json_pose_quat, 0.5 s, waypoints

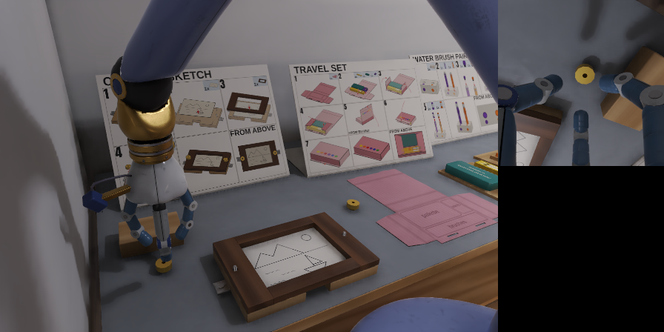R 489 218 62, 1 0 -100, 97 -23 1, 44, tips 0 -30 146, 26 15 146, -26 15 147. Base. Camera 61 313 396, 78 -46 -43, -50 -86 1
{"arm": {"position": [0.489, 0.218, 0.062], "rotation": [0.004, 0.783, 0.622, 0.002], "gripper": 0.044, "thumb": [0.000, -0.030, 0.146], "index": [0.026, 0.015, 0.146], "middle": [-0.026, 0.015, 0.147]}, "base": [0.000, 0.000, 0.000]}

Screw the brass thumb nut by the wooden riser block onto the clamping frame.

{"arm": {"position": [0.491, 0.224, 0.050], "rotation": [0.001, 0.770, 0.638, 0.002], "middle": [-0.026, 0.015, 0.146]}}
